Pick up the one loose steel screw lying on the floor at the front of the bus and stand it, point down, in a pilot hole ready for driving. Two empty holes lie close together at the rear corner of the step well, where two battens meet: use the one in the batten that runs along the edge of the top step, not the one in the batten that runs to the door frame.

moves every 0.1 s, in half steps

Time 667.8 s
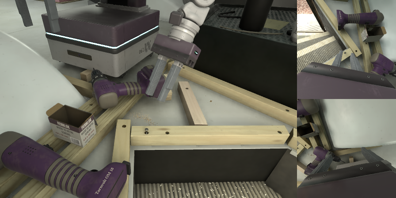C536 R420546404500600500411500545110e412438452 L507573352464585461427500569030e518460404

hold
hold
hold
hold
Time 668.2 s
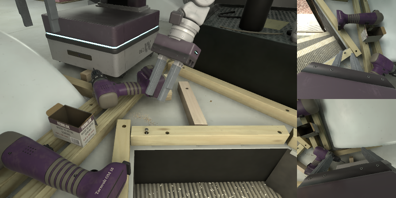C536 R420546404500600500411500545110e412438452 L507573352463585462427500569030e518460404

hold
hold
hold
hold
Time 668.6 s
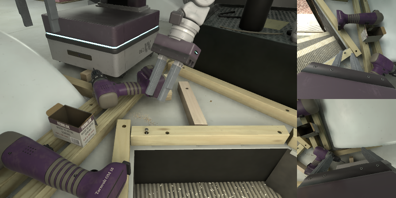C536 R420546404500600500411500545110e412438452 L507573352463585462427500569030e518460404

done
